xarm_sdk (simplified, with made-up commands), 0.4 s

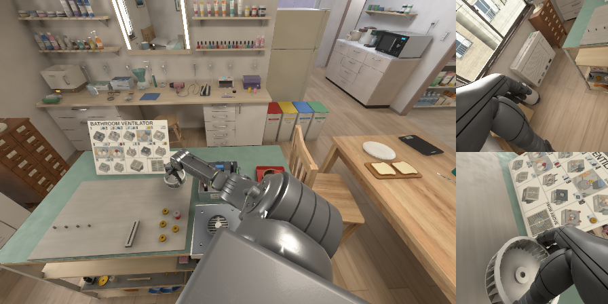R 587 -443 91, 0 0 -100, 97 -25 0, 81, tips 13 -17 100, 19 94 102, 3 94 103, -11 92 101, -24 86 87. L 384 415 420, 0 0 -100, -100 0 0, 81, tips 13 10 103, 18 -89 104, 3 -90 105, -11 -90 102, -24 -88 86. Base. Head -62 42. Camera 92 -73 757, 34 -66 -67, -89 -46 0
right.set_servo_cartesian([586.8, -443.5, 91.2, -179.9, 0.1, 75.3])
right.set_gripper_position(850)
right.move_thumb(12.5, -17.0, 100.4)
right.move_index(18.5, 94.4, 101.5)
right.move_middle(3.4, 94.2, 103.1)
right.move_ring(-10.5, 91.7, 101.3)
right.move_little(-23.6, 86.3, 86.6)
left.set_servo_cartesian([383.9, 415.2, 420.5, 179.9, -0.1, -90.1])
left.set_gripper_position(850)
left.move_thumb(12.6, 10.4, 103.3)
left.move_index(17.7, -89.1, 104.2)
left.move_middle(3.3, -89.5, 105.2)
left.move_ring(-10.6, -90.1, 102.1)
left.move_little(-23.7, -87.9, 85.7)
base.move(0.0, 0.0, 0.0)
head.move(-62.4, 42.0)

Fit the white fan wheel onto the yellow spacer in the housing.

right.set_servo_cartesian([586.0, -443.5, 92.0, -180.0, 0.1, 75.3])
right.move_thumb(10.6, -3.0, 103.4)
right.move_index(17.6, 83.2, 105.1)
right.move_middle(3.6, 87.0, 104.6)
right.move_ring(-10.3, 87.9, 102.5)
right.move_little(-23.5, 87.1, 86.5)
left.set_servo_cartesian([382.5, 415.3, 420.8, 180.0, -0.1, -90.1])
base.move(-41.1, -38.4, 6.1)
head.move(-62.3, 41.9)
